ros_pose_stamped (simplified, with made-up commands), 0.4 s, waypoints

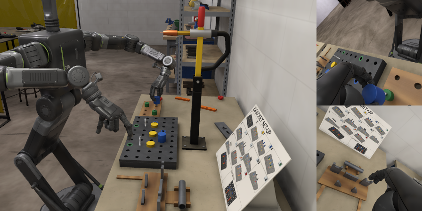R 461 -380 223, 0 0 -100, 100 0 0, 96, tips 15 -12 123, 24 105 124, 6 106 125, -10 40 66, -22 39 60. L 411 319 88, 0 0 -100, 38 93 1, 33, tips 15 -23 124, 24 -70 125, 7 -71 125, -9 -41 58, -21 -40 52. Base. Camera 834 -1127 670, -25 89 -39, 96 28 0
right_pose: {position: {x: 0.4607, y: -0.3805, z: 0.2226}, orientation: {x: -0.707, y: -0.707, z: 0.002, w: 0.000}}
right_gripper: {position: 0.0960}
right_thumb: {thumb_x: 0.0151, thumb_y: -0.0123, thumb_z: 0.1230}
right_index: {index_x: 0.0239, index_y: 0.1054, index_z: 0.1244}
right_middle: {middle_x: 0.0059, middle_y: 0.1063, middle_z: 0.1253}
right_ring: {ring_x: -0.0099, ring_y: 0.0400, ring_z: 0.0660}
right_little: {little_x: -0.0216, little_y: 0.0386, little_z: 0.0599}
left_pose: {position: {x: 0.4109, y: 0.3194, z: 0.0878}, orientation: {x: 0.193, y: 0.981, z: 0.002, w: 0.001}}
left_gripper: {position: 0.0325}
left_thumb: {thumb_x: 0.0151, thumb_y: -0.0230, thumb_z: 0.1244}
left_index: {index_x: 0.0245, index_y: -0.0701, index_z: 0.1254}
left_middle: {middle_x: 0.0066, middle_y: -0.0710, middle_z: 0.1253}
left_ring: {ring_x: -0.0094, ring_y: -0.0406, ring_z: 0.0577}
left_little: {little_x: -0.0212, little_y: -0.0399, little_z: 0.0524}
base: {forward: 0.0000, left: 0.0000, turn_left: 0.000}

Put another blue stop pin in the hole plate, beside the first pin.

right_pose: {position: {x: 0.4620, y: -0.3811, z: 0.2217}, orientation: {x: -0.707, y: -0.707, z: 0.002, w: 0.001}}
right_thumb: {thumb_x: 0.0149, thumb_y: -0.0120, thumb_z: 0.1231}
right_index: {index_x: 0.0231, index_y: 0.1056, index_z: 0.1242}
right_middle: {middle_x: 0.0060, middle_y: 0.1063, middle_z: 0.1253}
right_ring: {ring_x: -0.0095, ring_y: 0.0404, ring_z: 0.0656}
right_little: {little_x: -0.0213, little_y: 0.0386, little_z: 0.0597}
left_pose: {position: {x: 0.4595, y: 0.2083, z: 0.0851}, orientation: {x: 0.119, y: 0.993, z: -0.001, w: -0.001}}
left_gripper: {position: 0.0178}
left_thumb: {thumb_x: 0.0164, thumb_y: -0.0424, thumb_z: 0.1194}
left_index: {index_x: 0.0230, index_y: -0.0611, index_z: 0.1233}
left_middle: {middle_x: 0.0063, middle_y: -0.0618, middle_z: 0.1222}
left_ring: {ring_x: -0.0100, ring_y: -0.0412, ring_z: 0.0571}
left_little: {little_x: -0.0213, little_y: -0.0412, little_z: 0.0512}
